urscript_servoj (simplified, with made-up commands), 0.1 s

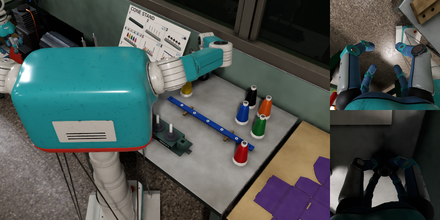R joints 56 56 -71 56 -92 68 -82, 525 -467 22, 0 0 -100, 4 -100 0, 28, tips 0 -20 123, 20 0 124, 0 21 123, -20 0 124. L joints 68 95 -51 120 -73 95 -5, 360 394 325, 1 0 -100, 66 -75 0, 58, tips 0 35 123, 35 0 123, 0 -36 123, -36 0 123. Torso joints 504. Base. Camera -783 -255 1116, 69 0 -72, -1 -100 -1
right: servoj([0.9722, 0.9756, -1.2478, 0.9829, -1.6104, 1.1862, -1.4347])
right: rq_move(199)
right: set_thumb([0.000, -0.020, 0.123])
right: set_index([0.020, 0.000, 0.124])
right: set_middle([0.000, 0.021, 0.123])
right: set_ring([-0.020, 0.000, 0.124])
left: servoj([1.1783, 1.6549, -0.8908, 2.0874, -1.2808, 1.6535, -0.0909])
left: rq_move(138)
left: set_thumb([0.000, 0.035, 0.123])
left: set_index([0.035, 0.000, 0.123])
left: set_middle([0.000, -0.036, 0.123])
left: set_ring([-0.036, 0.000, 0.123])
set_torso([0.504])
set_base([0.000, 0.000, 0.0000])

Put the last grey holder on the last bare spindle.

right: servoj([0.9729, 0.9715, -1.2478, 0.9758, -1.6099, 1.1862, -1.4382])
right: rq_move(213)
right: set_thumb([0.000, -0.017, 0.122])
right: set_index([0.014, 0.000, 0.121])
right: set_middle([0.000, 0.014, 0.121])
right: set_ring([-0.013, 0.000, 0.121])
left: set_thumb([0.000, 0.036, 0.123])
left: set_index([0.036, 0.000, 0.123])
